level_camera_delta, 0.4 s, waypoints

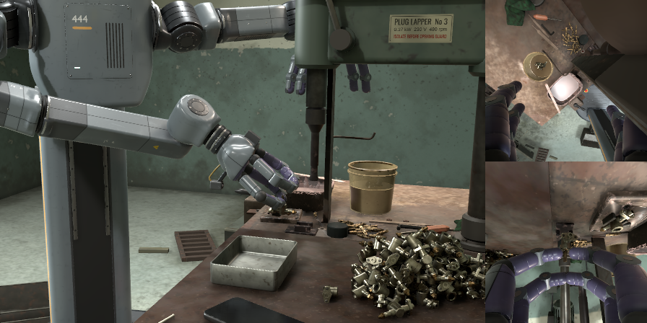R 104 293 1138, 79 59 -14, 18 0 98, 9, tips 22 -14 156, 22 14 156, -22 7 156, -22 -7 156. L 193 76 1286, 0 100 0, -89 0 -46, 151, tips 22 88 176, 22 -88 176, -22 -88 176, -22 88 176. Camera 368, 0 19 98, 100 -1 0

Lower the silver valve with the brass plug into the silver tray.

R461482349500500500491t500506497i500491495m500492496r500508496 L500500500
